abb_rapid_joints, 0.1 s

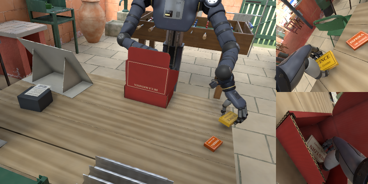R joints 42 12 -79 86 1 -80 51, 524 -8 799, 12 -35 -93, 95 31 1, 53, tips 15 12 125, 20 80 125, 4 80 125, -13 71 121, -27 76 109. L joints 41 31 -34 62 8 -76 73, 648 428 841, 0 0 -100, -53 -85 0, 51, tips 15 -12 124, 21 -77 125, 4 -78 126, -13 -78 122, -28 -73 109. Torso joints 760. Base. Camera 1513 235 1422, -81 -26 -52, -33 94 5
T_ROB_R: MoveAbsJ [42.5,11.8,-79.2,86.2,1.5,-80.0,51.4], vmax, fine, tool0;
T_ROB_R: g_MoveTo 52.9;
T_ROB_R: Set_thumb [14.9,12.2,124.7];
T_ROB_R: Set_index [20.2,79.9,125.1];
T_ROB_R: Set_middle [3.9,80.3,124.6];
T_ROB_R: Set_ring [-12.6,71.0,120.9];
T_ROB_R: Set_little [-27.1,75.9,109.1];
T_ROB_L: MoveAbsJ [41.2,31.2,-33.7,61.7,8.5,-76.4,72.7], vmax, fine, tool0;
T_ROB_L: g_MoveTo 50.8;
T_ROB_L: Set_thumb [15.1,-11.6,124.4];
T_ROB_L: Set_index [21.1,-77.0,125.4];
T_ROB_L: Set_middle [4.0,-77.7,125.7];
T_ROB_L: Set_ring [-13.0,-78.2,121.5];
T_ROB_L: Set_little [-28.0,-73.3,108.8];
Set_torso [759.7];
Set_base [0.0,0.0,0.0];

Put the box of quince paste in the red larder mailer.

T_ROB_R: MoveAbsJ [42.4,11.8,-79.3,85.9,1.6,-79.9,51.3], vmax, fine, tool0;
T_ROB_R: g_MoveTo 53.9;
T_ROB_R: Set_thumb [14.9,10.2,124.7];
T_ROB_R: Set_index [20.2,80.9,125.1];
T_ROB_R: Set_middle [3.9,81.3,124.6];
T_ROB_R: Set_ring [-12.6,73.0,120.9];
T_ROB_R: Set_little [-27.1,77.9,109.1];
T_ROB_L: MoveAbsJ [41.3,31.2,-33.7,61.7,8.5,-76.5,72.7], vmax, fine, tool0;
T_ROB_L: g_MoveTo 35.7;
T_ROB_L: Set_thumb [14.6,-32.8,121.4];
T_ROB_L: Set_index [20.6,-64.4,123.4];
T_ROB_L: Set_middle [3.6,-70.7,123.6];
T_ROB_L: Set_ring [-12.4,-74.8,121.2];
T_ROB_L: Set_little [-28.2,-73.3,108.8];
Set_base [0.1,0.0,0.0];
